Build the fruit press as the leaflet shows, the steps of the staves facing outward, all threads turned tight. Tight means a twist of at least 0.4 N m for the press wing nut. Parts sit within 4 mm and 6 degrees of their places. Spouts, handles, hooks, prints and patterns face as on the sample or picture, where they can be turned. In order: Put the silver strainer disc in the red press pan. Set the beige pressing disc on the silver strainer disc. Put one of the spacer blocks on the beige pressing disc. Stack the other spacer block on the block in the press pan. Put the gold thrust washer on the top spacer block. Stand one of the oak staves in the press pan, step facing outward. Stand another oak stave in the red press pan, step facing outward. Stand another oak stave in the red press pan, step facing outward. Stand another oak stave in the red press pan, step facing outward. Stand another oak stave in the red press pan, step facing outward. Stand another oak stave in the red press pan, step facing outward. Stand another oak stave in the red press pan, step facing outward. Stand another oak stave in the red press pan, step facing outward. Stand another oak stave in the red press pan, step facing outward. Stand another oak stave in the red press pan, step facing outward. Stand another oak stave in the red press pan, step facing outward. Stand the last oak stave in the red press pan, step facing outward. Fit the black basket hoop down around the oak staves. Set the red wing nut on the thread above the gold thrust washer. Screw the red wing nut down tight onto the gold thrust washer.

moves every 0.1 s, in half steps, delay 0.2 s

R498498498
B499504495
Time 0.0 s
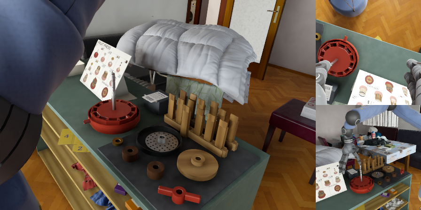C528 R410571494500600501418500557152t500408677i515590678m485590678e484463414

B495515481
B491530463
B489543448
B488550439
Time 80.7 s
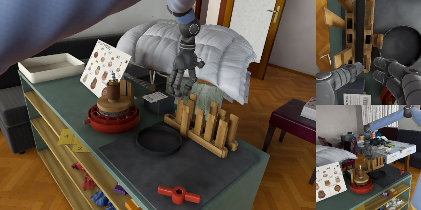C528 R532603472501600501424501435021t500478676i515520678m485521678e516480367

R498538500t500504500
R496530500t500504500i500495500m500496500
R496516500t500504500i500495500m500496500
Rt500504500i500495500m500496500
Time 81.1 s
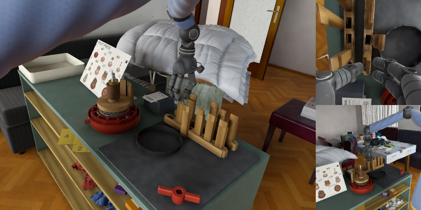C528 R532608472500600501424501435016t500480676i515518678m485518678e517483368

Rt500504500i500495500m500496500
Rt500504500i500495500m500496500
Rt500499500i500499500m500495500
Rt500505498i500496498m500496498
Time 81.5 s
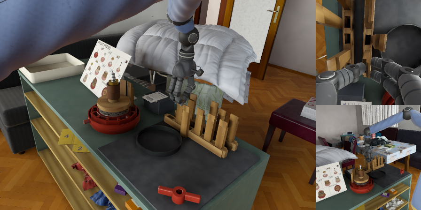C528 R532611472501600501424501435007t500484676i515513678m485514678e517485369

Rt500517492i500488494m500488494
Rt500528486i500480490m500482491
R498494500t500529484i500478489m500480490
R496478500m500479490
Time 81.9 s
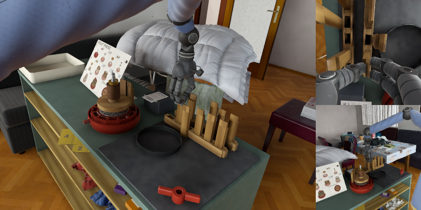C528 R532611472501600501424501435004t500485676i515511678m485512677e517485369

R496456500
R496426498500506500500t500527485i500477489
R494404501498514500500e477458497
R475398507498520500500e470454504
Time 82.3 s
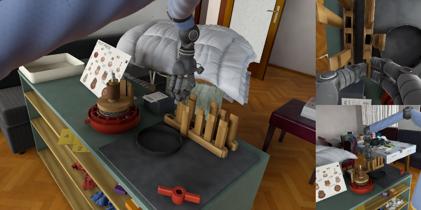C528 R532607472500600501424501435002t500487676i515511677m485512677e517482368

R449408514498526500500e471462509
R422438521498528502500e476480517
R402470526498528502500
R391496529498528502500
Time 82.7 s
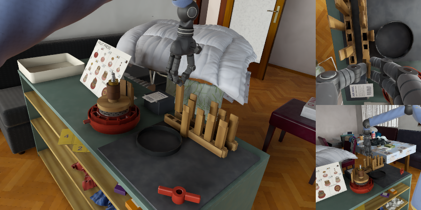C528 R527587473500600501416501446002t500487676i515511677m485512677e512472366

R391508531498528502500
R389518529498528502500
R393518529498528502500e487524542
R394518527500526504500e487524542
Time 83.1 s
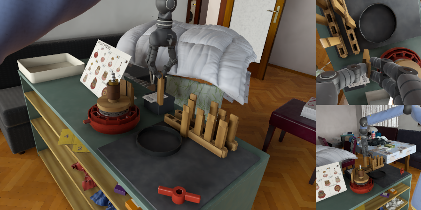C528 R505584479499600500406499465002t500487676i515511677m485512677e508473372

R404518525500524502500
R432522518500520502500
R457522513500514502500
R482514504
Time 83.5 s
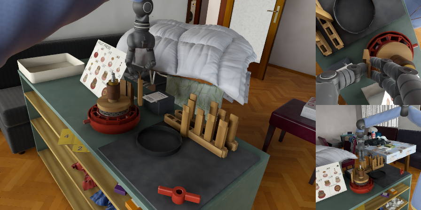C528 R484589485498600500401498484002t500487676i515511677m485512677e505477380

R492504501
hold
hold
R498502500
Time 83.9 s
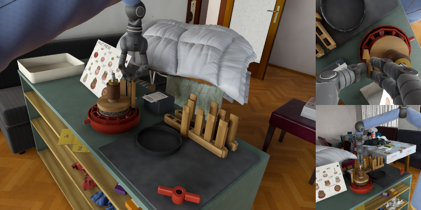C528 R478593486497600500401497490002t500487676i515511677m485512677e505480383

R498508500500502500500
R498514500
R496516500
R496518500
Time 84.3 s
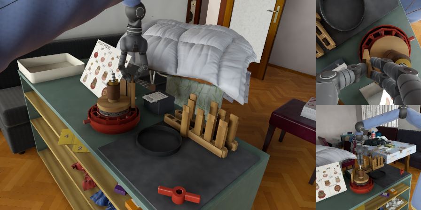C528 R478594486497600500401497490002t500487676i515511677m485512677e505481383

R496516500
R498510500
hold
hold
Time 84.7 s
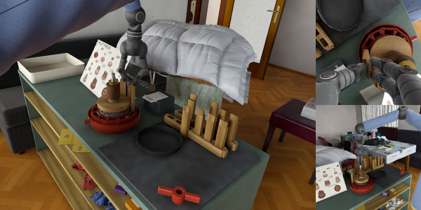C528 R478598487497600500400497491002t500487676i515511677m485512677e506484384

hold
R496514500t500514494i500488495m500489496
R496532500t500499500i500499500m500499500
R496534500t500499500i500501500m500501500
